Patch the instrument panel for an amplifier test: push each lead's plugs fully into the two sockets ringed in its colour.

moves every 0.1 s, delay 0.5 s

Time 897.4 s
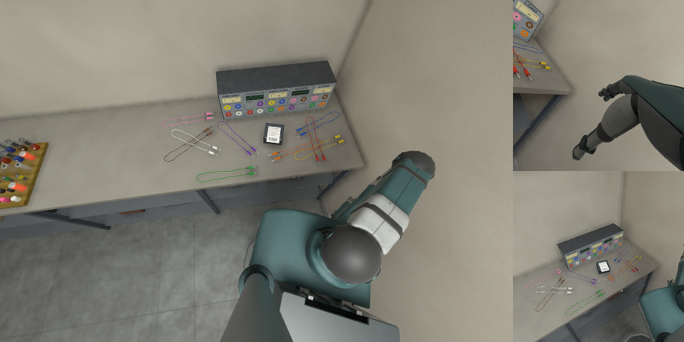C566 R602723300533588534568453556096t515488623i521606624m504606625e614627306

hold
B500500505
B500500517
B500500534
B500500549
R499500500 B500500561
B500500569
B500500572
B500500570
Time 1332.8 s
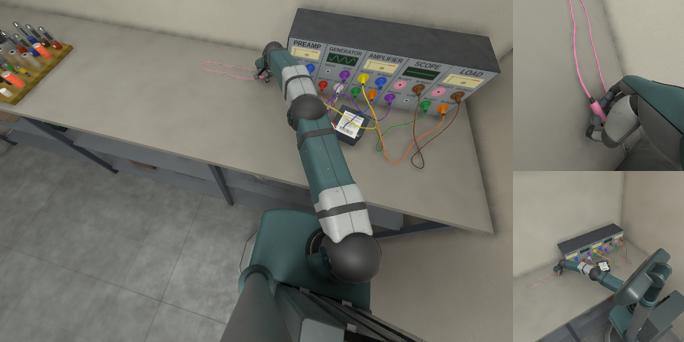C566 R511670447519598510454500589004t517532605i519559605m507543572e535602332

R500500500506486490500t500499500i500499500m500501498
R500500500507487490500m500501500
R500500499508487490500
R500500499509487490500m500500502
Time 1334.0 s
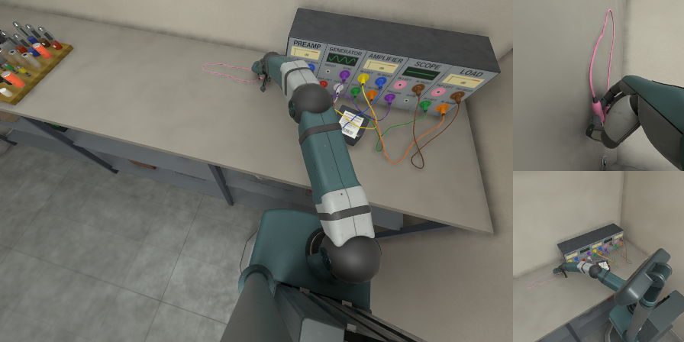C566 R512669448536584540425500567005t518532606i518560607m507544567e534590329

Rt501508497i502491496m500500497
Rt501511495i502490495
Rt502512494i502489494m500500497
Rt502514493i502488494m500500497
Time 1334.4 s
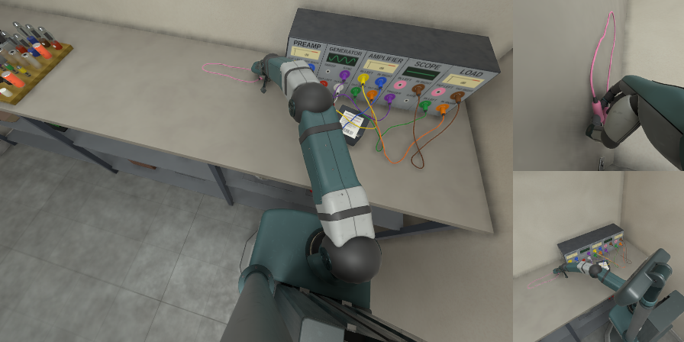C566 R512669448537583542425500566005t518532606i518560608m507544569e534590329

Rt502516491i502486492
R500495500m500501498
R500489500t502517491i501485492
R500481499t503515493i500486493m500501499
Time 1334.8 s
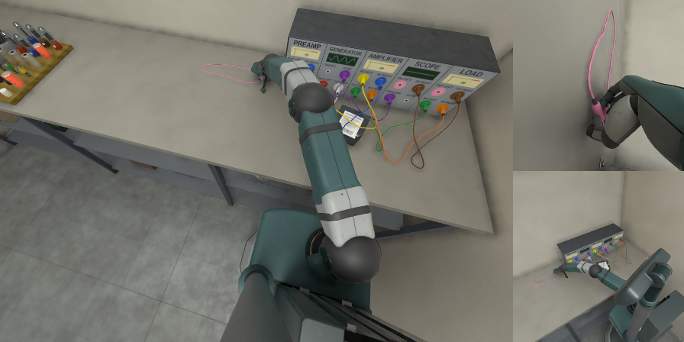C566 R512669448537583542425500566003t517533606i519558607m507544567e534590329

R499476496t503510495i499490495m500500499
R494473489499499499500t503507497i501493497
R489472481498497499500m500500499
R484470473497497499500
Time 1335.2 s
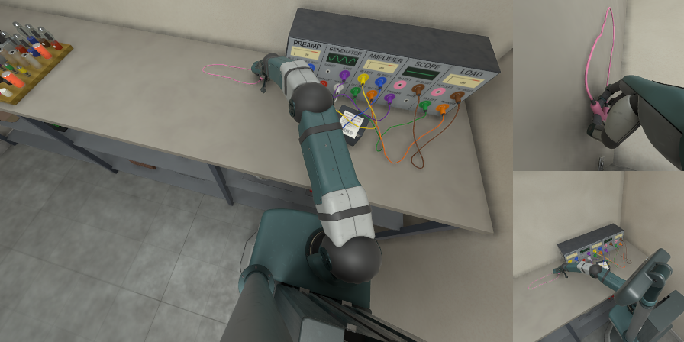C566 R512668447537583542425500566002t517534605i522558607m507545564e534589329

R480470466497496499500t501508496i501492496
R478470462497495499500
R477471461497495499500t501510495i502490495
R478471461496495499500t501512494i502489494
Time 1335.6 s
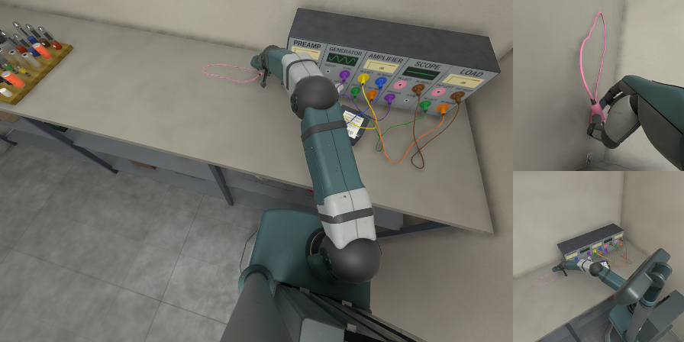C566 R511660445536583542424500565003t518534606i518558608m507545563e534582326

R477471461496495499500t502514493i503487493
R477471460496494499500t502515492i503486492
R476471460497494499500t502517490i503485490
R476471460496494499500
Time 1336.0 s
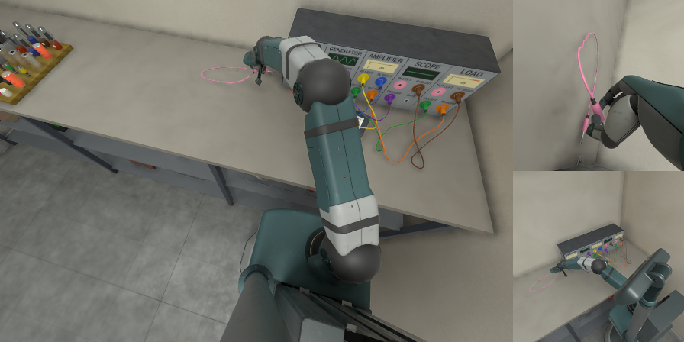C566 R503647432535584542420504560003t518534606i518558608m507545562e532566317

R477471460496494499500
R476471460496493498500t502516491
R476471460497493498500
R476471461497493499500
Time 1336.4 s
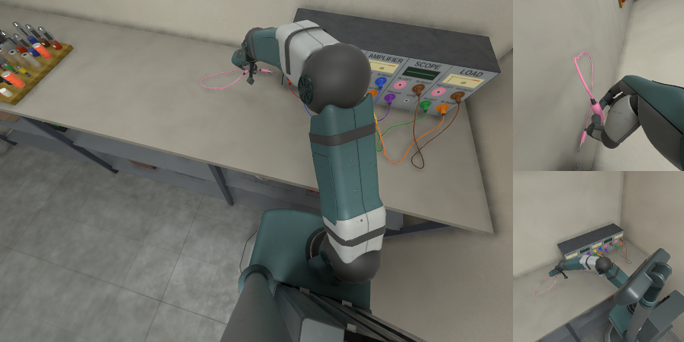C566 R493635415533585541416507553003t518534606i518558608m507545562e531553305

R476471460497493499500
R476471460496493498500
R476471460496492498500
R476471460497492498500
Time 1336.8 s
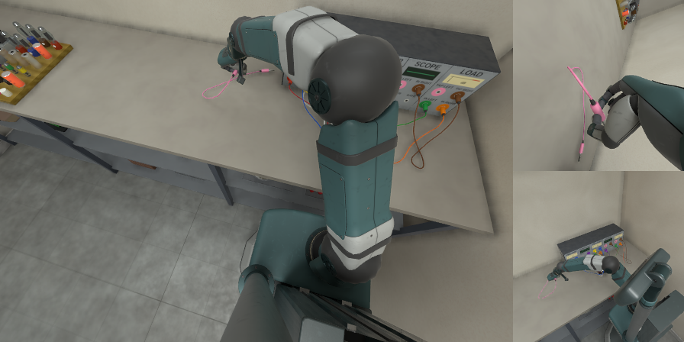C566 R484623399531586540411511545002t517534606i520558608m507545562e531543293

R476471459497492498500
R476471459497492498500
R476471460497492498500
R475471460497491498500
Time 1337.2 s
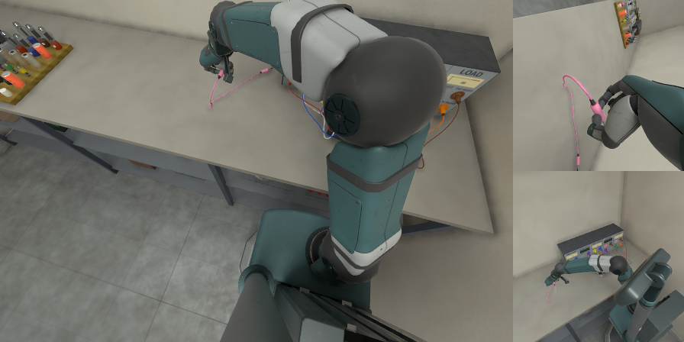C566 R474611382529587540407515535002t517534606i520558608m507545562e532537282

R475471460498491498500
R476472459498491498500t504516492
R476472459497491498500
R476471459497491497500
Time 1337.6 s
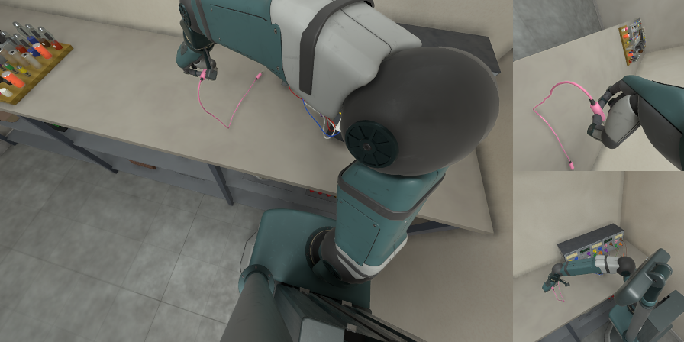C566 R465599365527588540404519523002t517534606i520558608m507545562e533533273

R476471459498490497500
R476471459498490498500
R476471459498490498500
R476472459498490497500
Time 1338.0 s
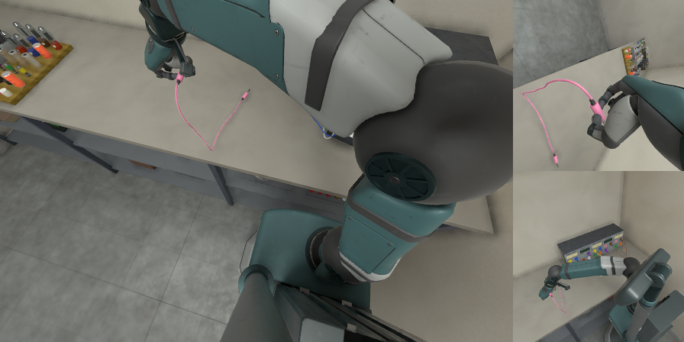C566 R455586349524588541403522509002t517534606i520558608m507545562e534532266

R477474460498491497500
R485483473499494498500
R493493489
Rt503515492i501486491
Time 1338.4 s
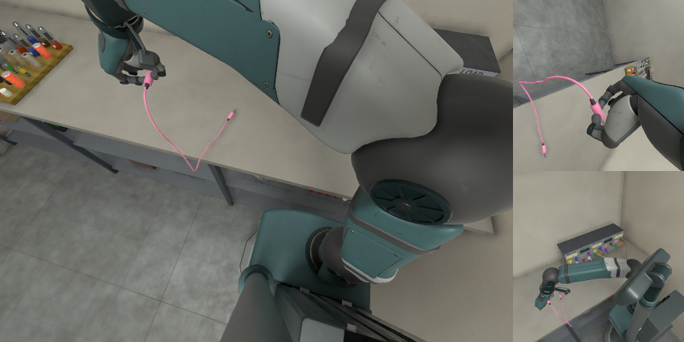C566 R446574332522588542404526495002t518534606i520558608m507545562e532532263

Rt503511495i501490494
Rt503507497i500493496
hold
hold
